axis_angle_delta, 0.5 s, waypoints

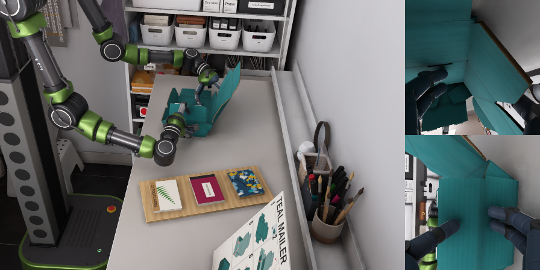R 561 -76 84, 35 88 -33, 10 -38 -92, 39, tips 0 -25 132, 12 30 140, -12 32 143. L 643 133 35, 14 -81 -57, 97 0 25, 73, tips 0 46 145, 12 -44 146, -12 -45 147. Base. Camera 608 -1318 923, 0 81 -59, 100 3 5

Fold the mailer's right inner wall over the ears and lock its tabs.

right position: -0.6 0.5 0.0; rotation: -0.35 0.50 -0.79 8.7; gripper: 4.6; thumb: 0.0 -0.6 -0.3; index: 0.0 0.0 -1.0; middle: 0.0 -0.2 -1.3
left position: -0.7 -0.2 -1.4; rotation: 0.65 -0.67 -0.36 1.0; gripper: 9.3; thumb: 0.0 0.1 0.0; index: 0.0 -3.8 -0.7; middle: 0.0 0.0 0.0
base: 0.0 0.0 0.0
